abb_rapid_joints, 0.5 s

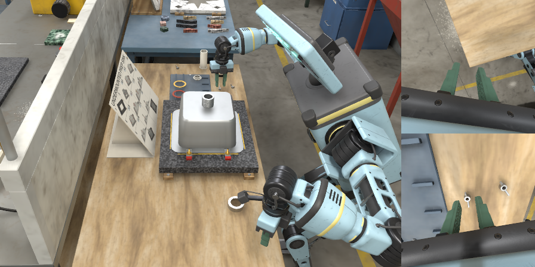R joints 131 90 -106 100 -88 82 91, 413 -546 35, -1 7 -100, -99 -15 0, 26. L joints 148 92 -95 116 99 -108 -6, 371 486 190, 0 0 -100, -53 -85 0, 31. Torso joints 318. Base. Camera 608 1119 1076, -5 -77 -63, -100 4 3
T_ROB_R: MoveAbsJ [130.6,89.8,-105.9,100.0,-87.6,81.6,91.1], vmax, fine, tool0;
T_ROB_R: g_MoveTo 26.2;
T_ROB_L: MoveAbsJ [148.2,92.0,-94.9,116.3,98.6,-108.3,-6.0], vmax, fine, tool0;
T_ROB_L: g_MoveTo 31.0;
Set_torso [317.8];
Set_base [0.0,0.0,0.0];

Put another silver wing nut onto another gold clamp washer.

T_ROB_R: MoveAbsJ [129.3,89.5,-106.5,99.7,-87.9,79.7,91.0], vmax, fine, tool0;
Set_base [0.2,-0.1,0.0];
